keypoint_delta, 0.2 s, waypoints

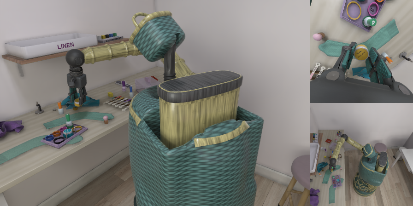R -424 460 1092, -16 98 14, -93 -20 31, 38. Base. Camera 597, -2 42 91, 100 4 0

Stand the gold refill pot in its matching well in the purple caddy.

R491498455516498484525511481 B500500500
